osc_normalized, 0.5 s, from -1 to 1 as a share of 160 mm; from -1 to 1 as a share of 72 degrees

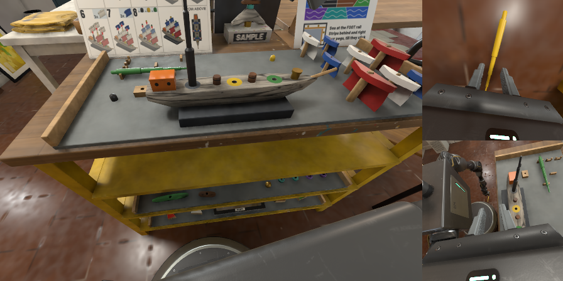R 333 -183 1026, 0 72 -70, 100 -1 0, 32. L 179 401 75, 1 4 -100, 95 -32 0, 36. Base. Camera 125 -20 1056, 62 -16 -76, -26 -97 0

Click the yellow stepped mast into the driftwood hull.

[0.000, 0.000, 0.000, 0.000, 0.000, 0.000, 0.42, 0.010, 0.006, -0.300, 0.000, 0.000, 0.000, 0.34, 0.000, 0.000, 0.000]
